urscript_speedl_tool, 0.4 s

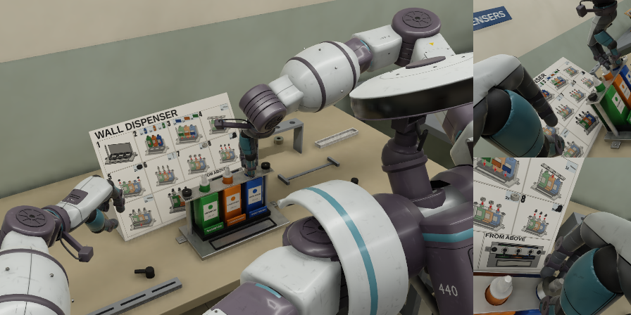R 21 708 1123, -1 100 0, -3 0 100, 22, tips 20 36 153, 35 78 155, 9 79 155. L -273 657 854, 19 81 55, -27 58 -77, 4, tips 21 -41 153, 24 -76 155, 8 -54 93. Base. Camera 1671, -1 52 85, 100 2 0

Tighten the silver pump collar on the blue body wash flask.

speedl(in_tool([0.000, -0.001, 0.002, 0.00, 0.00, 0.10]), a=5) # right
rq_move(203) # right
set_thumb([-0.022, -0.074, 0.025]) # right
set_index([0.009, 0.045, 0.016]) # right
set_middle([-0.001, 0.040, 0.018]) # right
speedl(in_tool([0.000, 0.000, 0.000, 0.00, 0.00, 0.00]), a=5) # left
rq_move(246) # left
set_thumb([0.000, 0.000, 0.000]) # left
set_index([0.000, 0.000, 0.000]) # left
set_middle([0.000, 0.000, 0.000]) # left
set_base([0.000, 0.000, 0.000])
